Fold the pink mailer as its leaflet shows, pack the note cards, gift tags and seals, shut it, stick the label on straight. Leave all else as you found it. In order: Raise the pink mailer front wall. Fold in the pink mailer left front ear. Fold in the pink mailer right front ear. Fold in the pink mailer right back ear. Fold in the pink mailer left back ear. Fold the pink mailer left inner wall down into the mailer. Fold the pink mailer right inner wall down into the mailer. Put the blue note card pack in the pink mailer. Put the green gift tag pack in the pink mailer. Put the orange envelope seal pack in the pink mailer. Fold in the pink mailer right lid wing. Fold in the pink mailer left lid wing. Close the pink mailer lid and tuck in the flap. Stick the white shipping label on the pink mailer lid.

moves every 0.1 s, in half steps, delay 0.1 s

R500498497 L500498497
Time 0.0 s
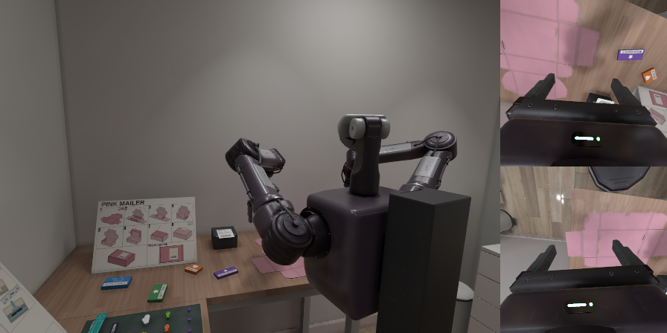C509 R613600522500600500409500458110e667514471 L515602520500600500409500458110e494523447

R500496497 L498496496
R500490497e496490504 L498490496e503494503
R498480496e496480504 L498482496e502486504
R498472496e496472504 L500474497e503478506
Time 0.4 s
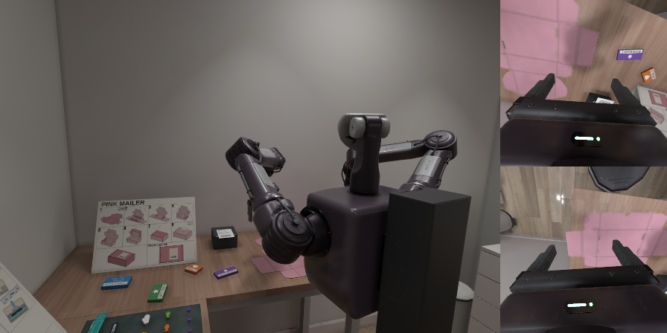C509 R613599522500600500409500458110e667514471 L515600520500600500409500458110e494522447

R500466497e495466506 L500468497e504470504
R500458497e496460504 L500458497e504462504
R500452497e494456503 L498452496e506458503
R498448496e493454502 L498448496e506458503
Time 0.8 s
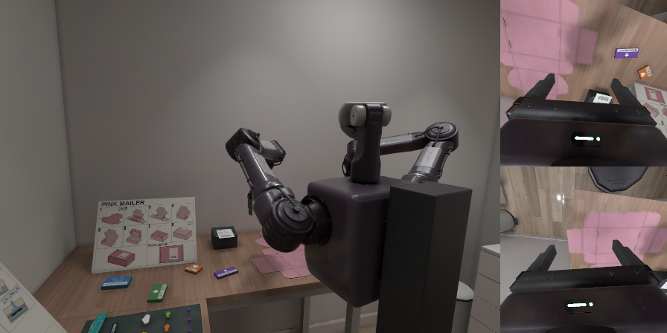C509 R613591522500600500409500458110e667506471 L515592520500600500409500458110e494515447

R498450496e493456502 L498452496e506460503
R500456497e494458503 L500458497e504462504
R500460497e495460506 L500460497e504464504
R499458499e495460506 L500458497e504464504
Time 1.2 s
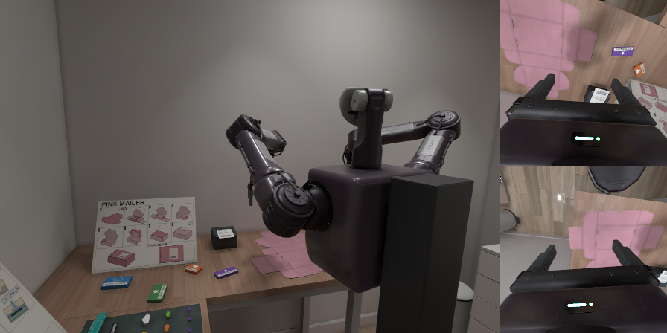C509 R613580522500600500409500458110e667496470 L515582520500600500409500458110e494505447

R500460497e495460506 L498460496e504464504
R498460496e496458504 L498460496e504464504
R498460496e496460504 L498460496e503464506
R498458496e496460504 L498458496e504462504
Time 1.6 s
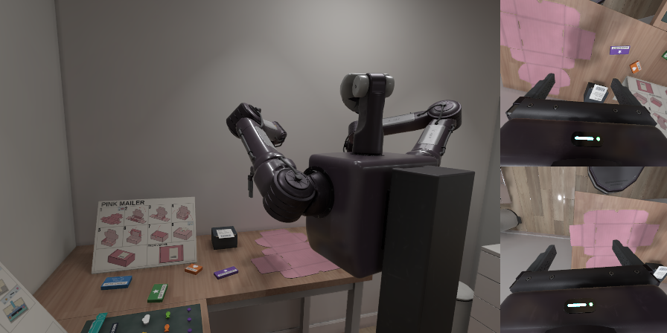C509 R613571522500600500409500458110e667488470 L515573520500600500409500458110e494496447

R500458497e496460504 L498460496e504464504
R500460497e496460504 L500462497e504464504
R500462497e496460504 L500462497e503464506
R498458496e496458504 L498458496e504462504
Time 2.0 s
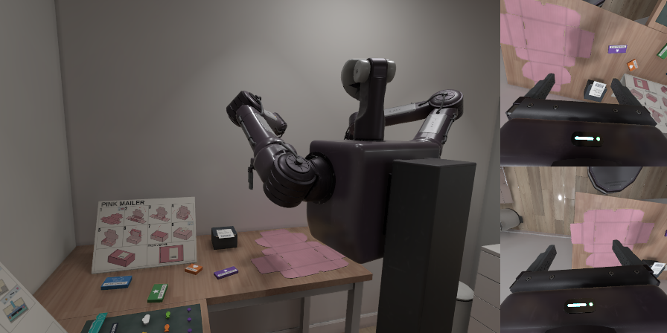C509 R613563522500600500409500458110e667479470 L515564520500600500409500458110e494487447

R498458496e496458504 L498460496e502464504
R498458496e496458504 L498458496e503464506
R498458496e496458504 L498458496e504462504
R500456497e496458504 L500458497e506462503
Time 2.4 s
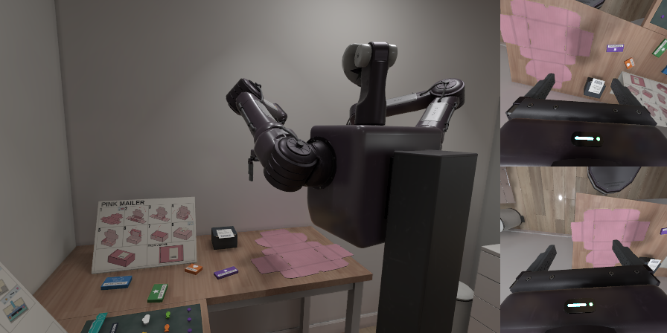C509 R613553522500600500409500458110e667470470 L515555520500600500409500458110e494478447

R500458497e496458504 L501458496e504462504
R500460497e495458506 L500458494e504462504
R498458496e495458506 L498458496e504462504
R498456496e496458504 L498460496e504462504
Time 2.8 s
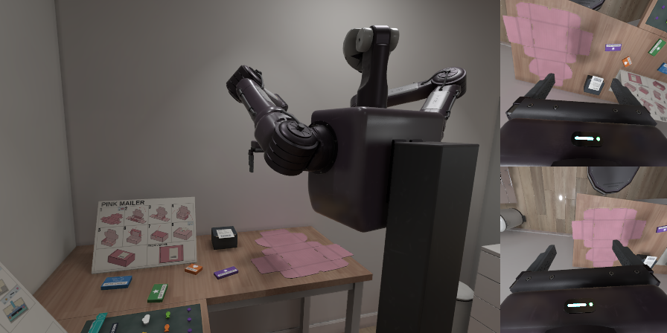C509 R613545523500600500409500458110e667461471 L515546520500600500409500458110e494469447

R498456496e496458504 L498460496e504462504
R500458494e494458503 L498458496e504464504
R500460497e494458503 L498458496e504464504
R500462497e495460506 L498462496e503466506
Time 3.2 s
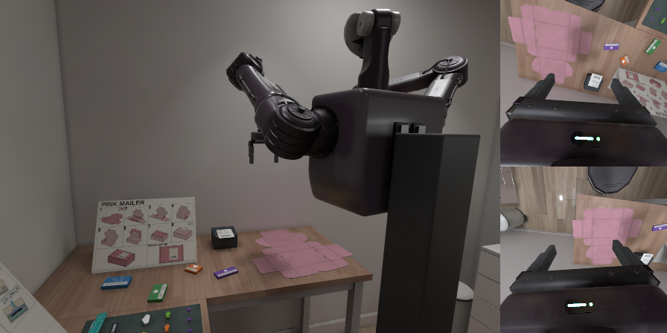C509 R613534522500600500409500458110e667449470 L515536520500600500409500458110e494458447

R498468496e496462510 L498470496e502468507
R498478496e496470510 L498478496e502476507
R500486497e496482507 L498486496e503488506
hold
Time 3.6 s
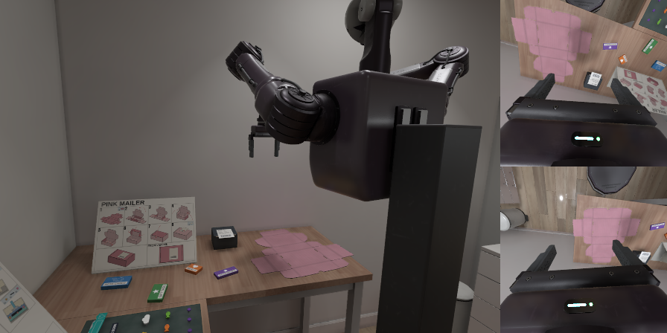C509 R613529522500600500409500458110e667443471 L515531520500600500409500458110e494452447

hold
R498496496
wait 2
B501499500
B505492500
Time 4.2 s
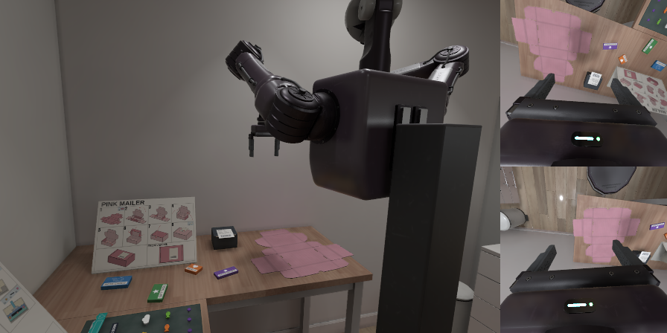C509 R613529522500600500409500458110e667443471 L515531520500600500409500458110e494452447

B513480501
B521469502
B527461502
B529457502
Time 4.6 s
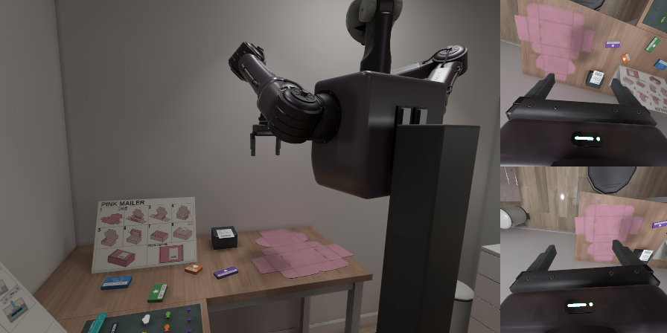C509 R616528528500600501410501457110e672443480 L518530526501600501410501457110e499452455

B528458502
B524464502
B517475501
B508488501
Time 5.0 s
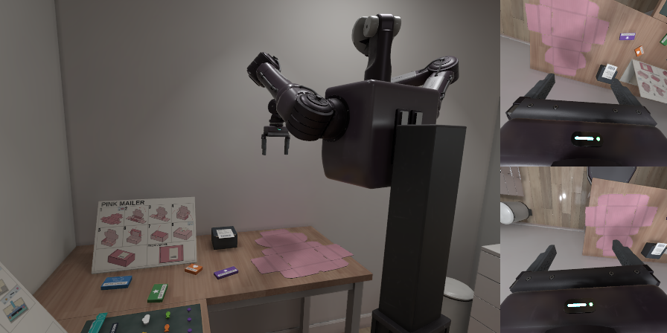C509 R629530552500600499410499457110e683443499 L531531549500600499410499457110e509452473

hold
hold
hold
hold
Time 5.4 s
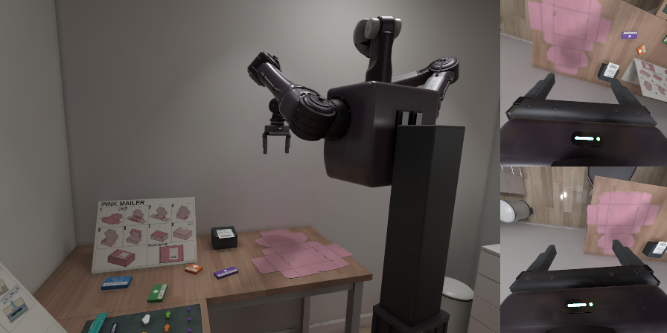C509 R629528551500600500410500457110e685443501 L531530548500600500410500457110e509451475

hold
L507502507
hold
hold
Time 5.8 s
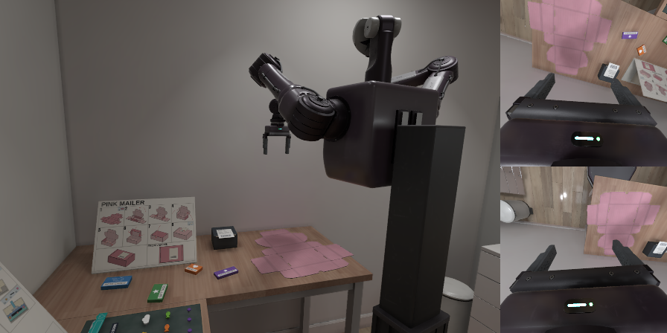C509 R630529553500600499410500457110e684443502 L532531550500600499410500457110e511452476

hold
R497500492501498501460 L494502489503502500460
R496526496505486507460 L489530479509512502460
R491552498506476514460 L483556465516524503460
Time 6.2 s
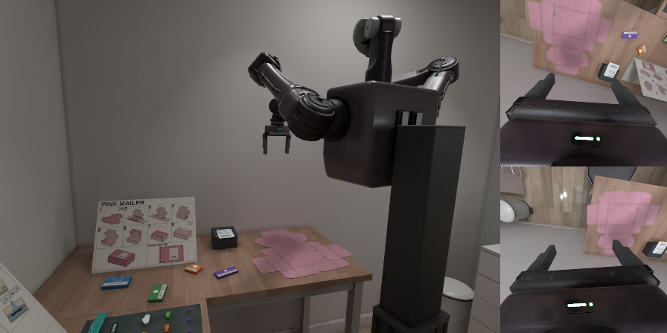C509 R629529552500600500410500456110e685443502 L531531549500600501410500457110e510451476

R488560495509470517460 L478564459521528503500
R485560489511468518460 L476564454524528503500
R485558487511470518462 L476562452523530505460e437518454
R487558488512470516500 L476562452521530503460e445520456
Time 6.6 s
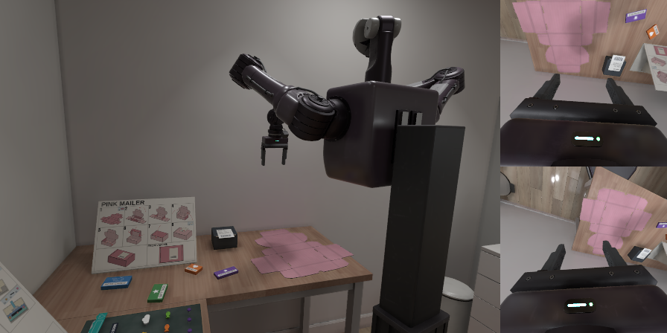C509 R627542552487599505422493438070e694454503 L527545541498599516403502476083e493456466

R487558491511470515500 L479562454521528503472e448526456
R485560489511470515500 L481566456521528503500e447538455
R485562487511470515500 L481566456520530505500e438562452
R484564482512468514500 L481564456522530506500e437584448
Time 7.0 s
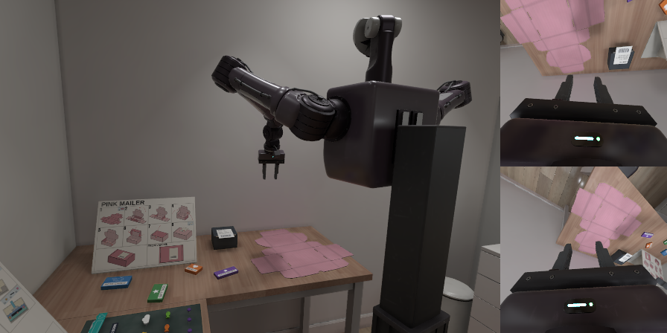C509 R624556550473596508440490421042e701466503 L523559531501595532400501499040e480461455

R482566478513468512500 L484564456522530506500e446580443
R480568474513468512500 L488566454519530509500e457576443
R479570470515468511500 L494566456518528510500e466578442
R477574469516468509500 L501566460516530512500e473584443
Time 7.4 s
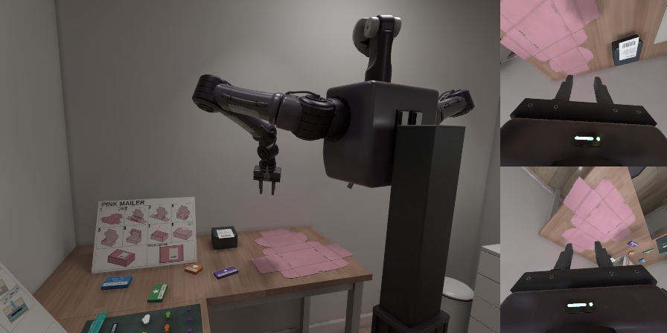C509 R620571546462592508462493408042e703474504 L519574522505589546402494521040e468478443

R476576464516468506500 L507566463516530515500e482572451
R474578460516470506500 L511566464514530518500e490560464
R472578459519470506500 L515564465512530519500e500558473
R471580455521468503500 L521564468511528521500e503560484
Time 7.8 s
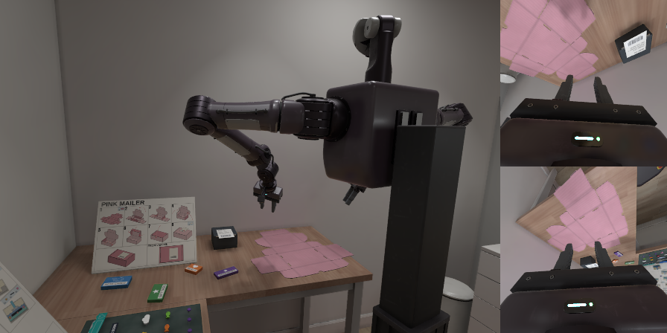C509 R614589539454588509486502401042e705488506 L521589514507584554411480541040e464495432

R466582451521470500500 L528562469508526524500e504560496
R465582449521470500500 L534558474507526525500e511556515
R466582451521470500500 L541558478504524528500e516558530
R466584451521470500500 L546556482503522530500e523562543
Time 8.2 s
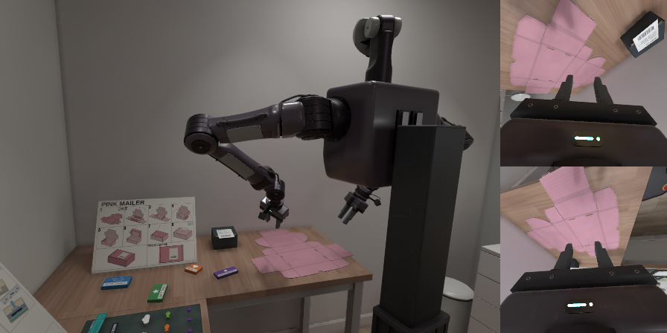C509 R607607529450586511509518402042e705511502 L527603507503581558426463556040e465507431

R465584449521470500500 L547552483503522530500e529562545
R468576452521472500500 L547552483503520530500e535560553
R481544470513482501500 L549550485504520531500e544560559
R495514487 L549550485503520532500e554562560
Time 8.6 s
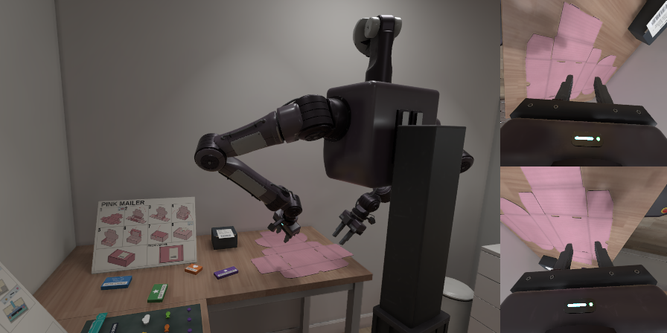C509 R599626518447584513530533411042e701530494 L537615504494580560446447566040e471521441

L549552485502520531500e563558562
L546548485501518528500
L528526490501510517500
L508506497502504504500
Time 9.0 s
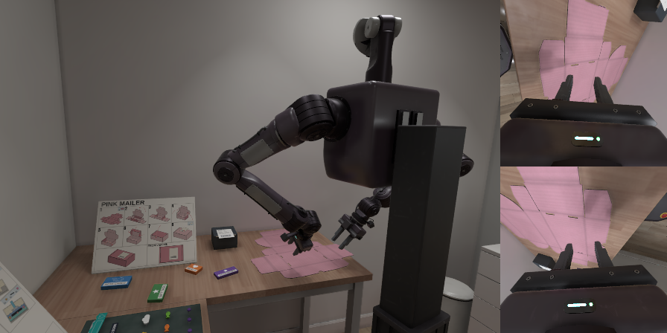C509 R598628517447584513533534412042e700531493 L547627501485577562471437572040e485533455

hold
R498498496501500499500
L497498497500500500500
hold
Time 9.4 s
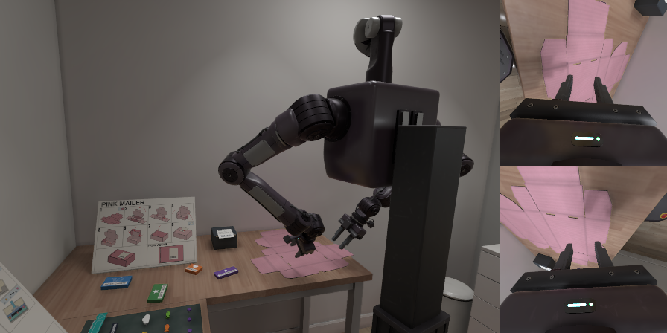C509 R599628517447584513533534412042e700531493 L548628501485576563473436572040e487534457

L501498499
hold
hold
L501498496
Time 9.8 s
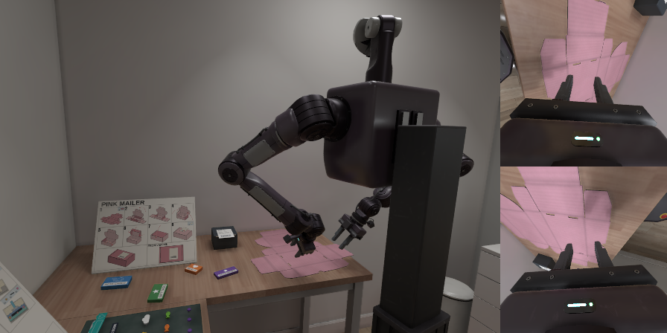C509 R599628517447584513533534412042e700531493 L549628501484576563473436572040e487534457

hold
hold
R501498499
hold
R501502490503500500500 L506504508496500496500
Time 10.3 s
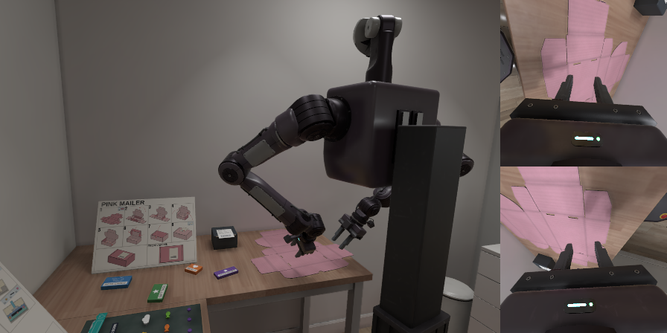C509 R599628517447584513533534412042e700531493 L549628501484576563473436572040e487534458

R506510473510502498500 L516514528485502489500e481528434
R509514460515506498500 L519522539477504484500e488538421
R511516456518506498500 L518524543474506481500e506542440
R512518457518506498500 L516524544474506481500
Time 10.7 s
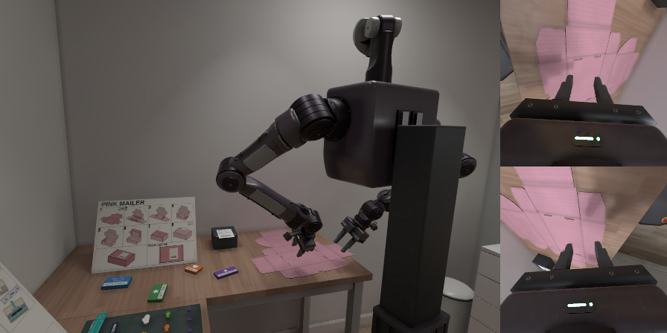C509 R600630512448583519531540414042e701531490 L552631507491583555470445578040e485539447

R512520457517506496500 L518524546472504480500
R513520458518506495500 L522524547472504480500
R513518458520508496500 L522526544469504483500
R513518455518508498500 L522528541470502486500
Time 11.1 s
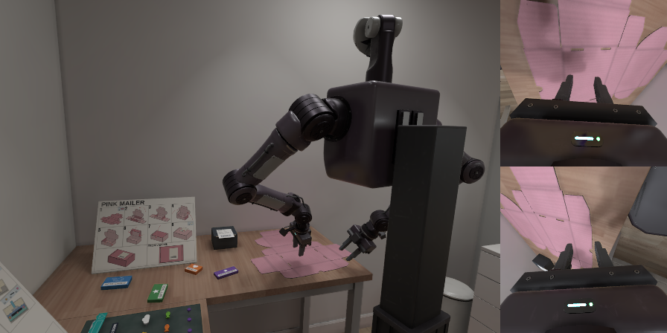C509 R603634503452581533529550419042e701536481 L556637517506593537466467588040e492547445

R513518455518506498500 L522530539470500489500
R513518455520506496500 L520530532470500492500
R513516455518506495500 L515534525476500494500
R511516456517506496500 L509536517484500497500
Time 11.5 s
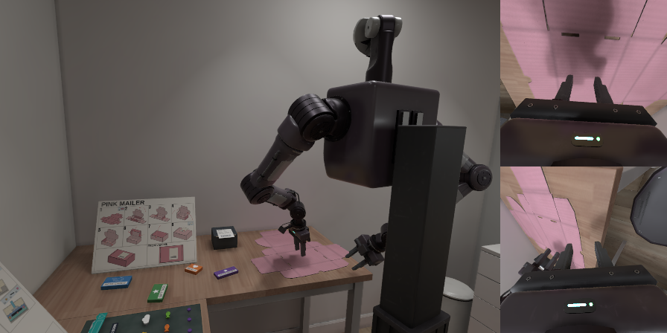C509 R606638494455577546526561425042e698541469 L561644526515598514465492593040e508550459

R511518456518506498500 L502534504493500499500
R511514461517506496500 L496526499
R505506477 L496514496
L497508497
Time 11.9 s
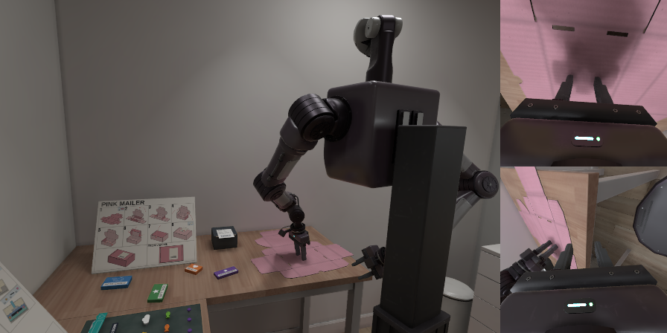C509 R609642485459571558525569432042e693546458 L563650529517598506465500594040e516550465

hold
hold
hold
R499518499 L514508475
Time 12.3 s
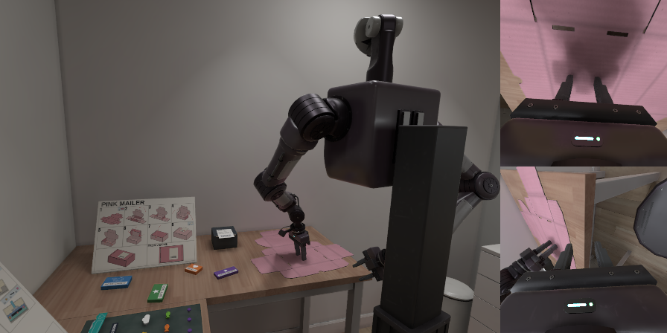C509 R609642484460571558525570433042e692546458 L563650529517598506465500594040e517550465

R499538499 L529508453
R501544499 L541508437
R503540497 L543508431e492516474
R501524496 L546508431
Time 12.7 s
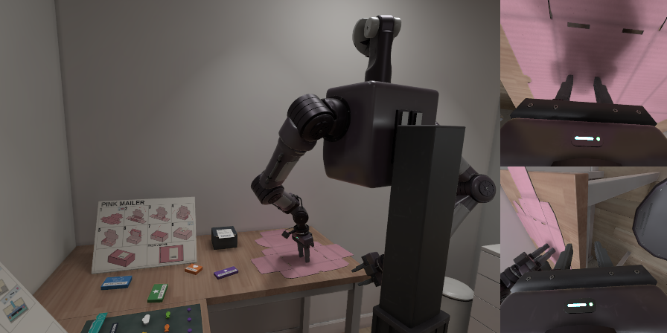C509 R609649485460571558525570433042e689549457 L566650523516599507465499594040e514552461

L544508437
L545508435
L542508436
L529508456
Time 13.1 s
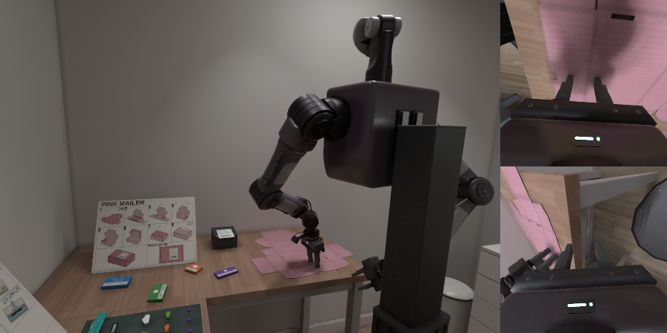C509 R609652484460571558525570433042e687550456 L574650511516599507465499594039e513555456

hold
hold
hold
R503460500490500496500 L494480495499500499530
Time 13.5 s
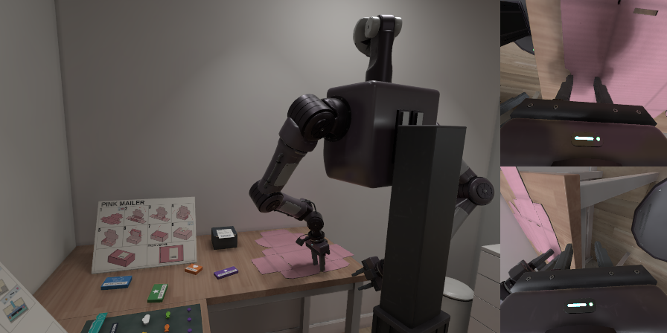C509 R609652484460571558525569433042e687550456 L577650507516599507465499594040e513556454

R503426506478500491528 L477458501497500497500
R500438533471500490500 L451464515499500499500
R496468567471500490500 L434486519499500499500
R494490587474500490500 L426496519499500499500
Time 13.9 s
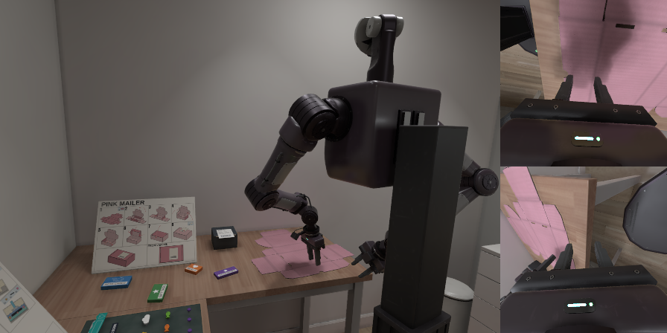C509 R609641489465582545529556422042e696543463 L571644508517598505465501594045e509554453

R496500591475500491500 L424500518497500500500
R497504589475498491500 L426500516497500500500
R499504588475498491500 L427498515499500499500
R502504588475500491500 L426498516
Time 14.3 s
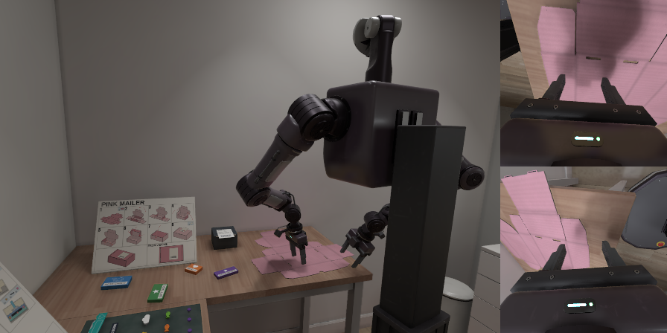C509 R608641510471591529533538413070e698540478 L554644513517598503465503594070e502551453

R500504586475500491500 L427498515499500499500
R500504586474500490500 L427500515
R499504588474500490500 L424498518497500500500
R499504588474498490500 L426500516
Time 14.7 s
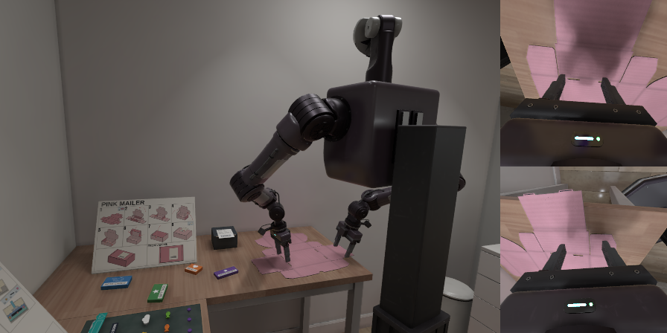C509 R608642531477597512534519408070e690546487 L538644517518598502465505594070e497547453

R499504585474498490500 L429500516499500499500
R498504582475500491500 L430502515
R498508574477500493500 L436504515
R498522547484498494500 L459518506500500500500
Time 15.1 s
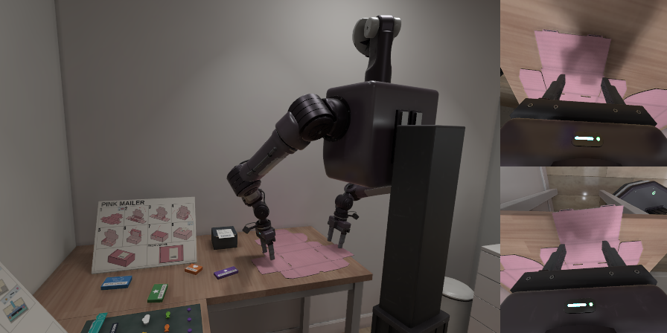C509 R608643551484598493534499406070e672552502 L522645521519598500465506594070e495544455

R501536517 L484528499
R503530500 L500524494
R505516494 L503514494
R506506487500500500500 L505504486
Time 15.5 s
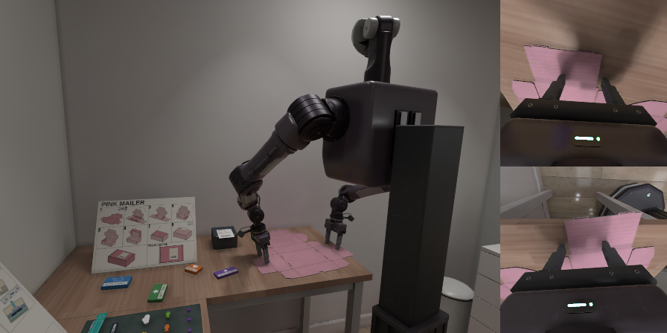C509 R608650556486598488535493407070e662553510 L518650522519598500465506594070e496544457

R507502477 L507500477
R512498463 L511500464
R517498451 L516500452
R520498448 L519500447
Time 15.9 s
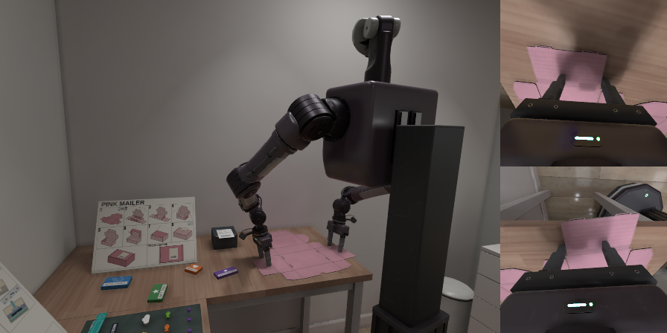C509 R611650548486598488535493407070e668553505 L520650515518598501465506594070e493545451

R519500447 L520500445
R520500448 L519500447e483500471
R519500450 L519500447497500500500
R517500448 L519500447
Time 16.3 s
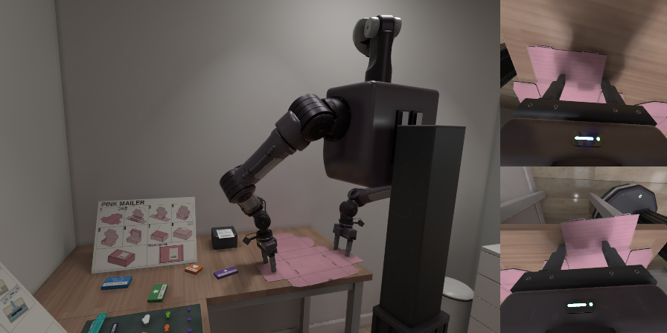C509 R614650539486598488535493407070e674553500 L524650505518598501465506594070e490546444

R517498451 L517500451
R510498468 L510500468
R504500490 L504500487
L501500499
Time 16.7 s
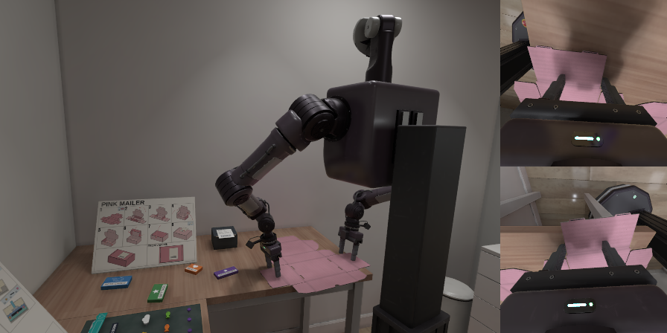C509 R617650531486598488535493407070e680551495 L527650497518598500465506593070e487546437

hold
R499494499503500500472 L501496501500500500471
R494472497514500505500 L507474507503500500500
R491452492526500510500e552474463 L518452510
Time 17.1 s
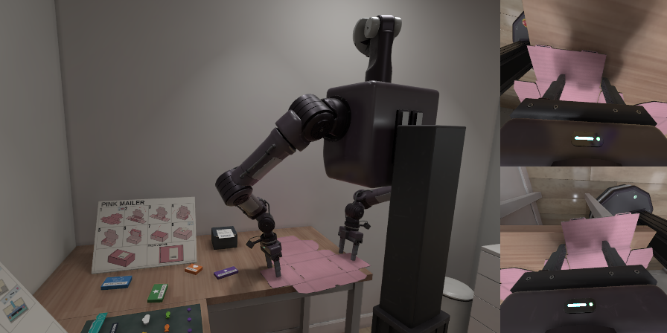C509 R617649531486598490535495406069e680551495 L528650498518598500465507593070e487546437

R485460462530500511500 L540464509503500500500
R480482433532500513500 L563486508
R478494420532500513500 L573500506503500503500
R477496418532500513500e534476442 L573502509
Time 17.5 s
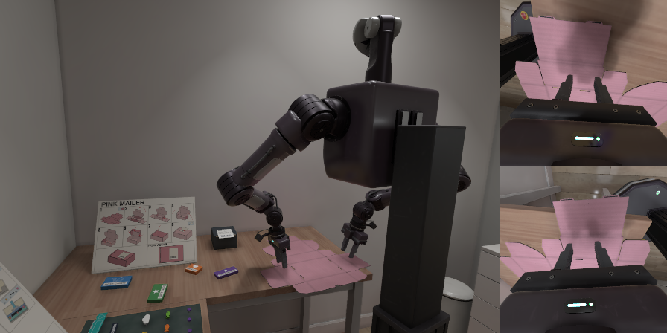C509 R613642521477597512535520408042e693544485 L538644500518598502465505594040e488546439

R477496418532500513500e518490433 L573504509503500500500
R477496418532500513500e504502436 L571504508503500500500
R477496418533500511500 L571502505504500501500
R479494416533500511500 L571502508
